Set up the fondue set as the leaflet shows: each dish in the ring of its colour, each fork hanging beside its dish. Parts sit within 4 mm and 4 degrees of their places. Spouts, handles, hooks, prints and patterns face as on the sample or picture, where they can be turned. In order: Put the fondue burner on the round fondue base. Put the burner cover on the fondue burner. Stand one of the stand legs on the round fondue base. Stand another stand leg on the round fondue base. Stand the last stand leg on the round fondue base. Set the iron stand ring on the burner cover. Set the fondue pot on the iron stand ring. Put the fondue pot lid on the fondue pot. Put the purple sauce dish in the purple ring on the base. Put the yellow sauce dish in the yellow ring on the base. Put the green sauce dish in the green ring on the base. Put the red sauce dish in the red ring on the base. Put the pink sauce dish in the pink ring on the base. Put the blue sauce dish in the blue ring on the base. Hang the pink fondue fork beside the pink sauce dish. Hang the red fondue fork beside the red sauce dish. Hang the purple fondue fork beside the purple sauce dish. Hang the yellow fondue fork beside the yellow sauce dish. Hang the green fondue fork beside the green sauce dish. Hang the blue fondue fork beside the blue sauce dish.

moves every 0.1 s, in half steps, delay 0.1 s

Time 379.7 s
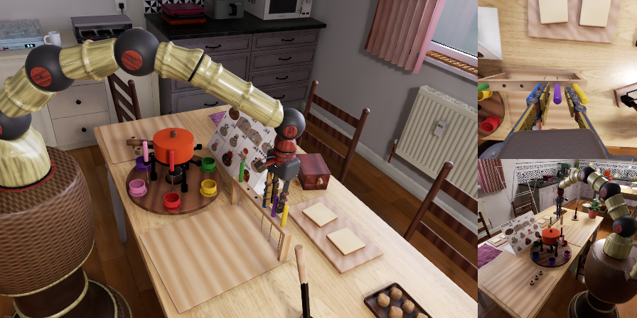C535 R545683456500600500557500418032e447574460

R498498500
hold
hold
hold
hold
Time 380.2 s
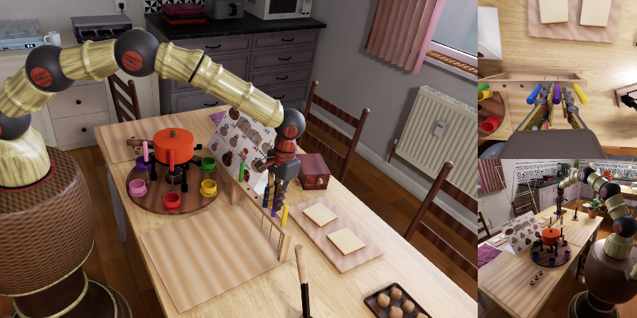C535 R545683456500600500557500418013e447575460

hold
R496498499
hold
hold
hold
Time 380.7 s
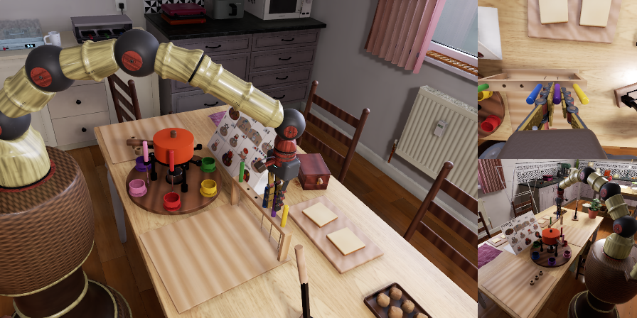C535 R545683456500600500557500418012e447575460

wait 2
R496492499
R496484499
R498464500
R498444500
R496428501
R496426499
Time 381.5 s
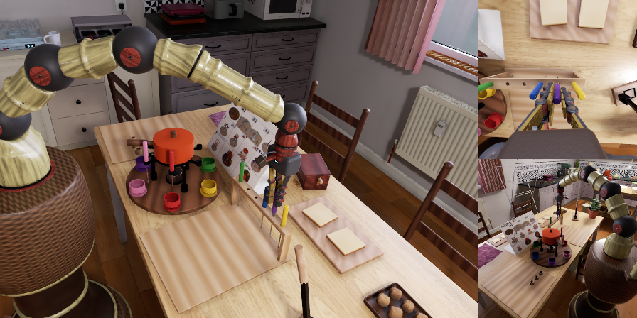C535 R545678456500600500557500418012e446572460

R498438498
R498456500
R496476501
R498486500
hold
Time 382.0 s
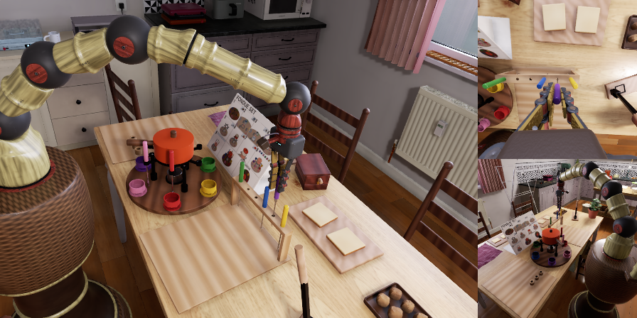C535 R545664456500600500557500418012e443567460

R496494499
hold
hold
hold
hold
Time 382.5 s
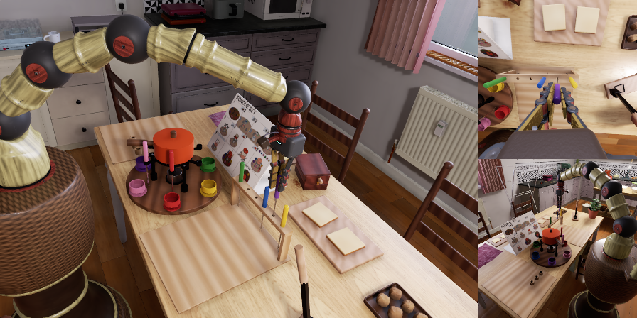C535 R545664455500600500557500418012e443567460

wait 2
R496496501
R496494503
R496488503
R498480500
R498464498
R496446499
